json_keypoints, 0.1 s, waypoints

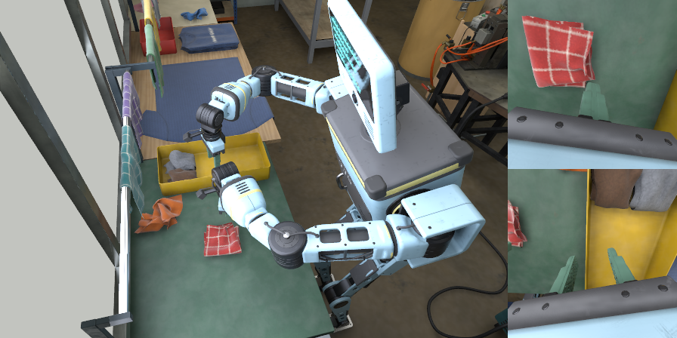R 502 -305 154, 1 1 -100, 28 -96 -1, 50. L 485 -107 81, 0 -1 -100, -25 -97 1, 0. Base. Camera 564 574 1086, -16 -64 -75, -97 22 2
{"right": {"points": [500.4, -306.5, 273.9, 492.4, -271.9, 154.1, 511.7, -338.9, 153.7]}, "left": {"points": [485.2, -106.3, 200.9, 482.7, -116.6, 80.9, 487.7, -97.3, 80.8]}, "base": [0.0, 0.0, 0.000]}

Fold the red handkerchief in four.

{"right": {"points": [500.2, -306.2, 275.3, 492.5, -271.5, 155.5, 511.1, -338.7, 155.1]}, "left": {"points": [487.3, -96.4, 210.9, 485.1, -107.0, 90.9, 489.8, -87.4, 90.8]}, "base": [0.1, -0.1, 0.000]}
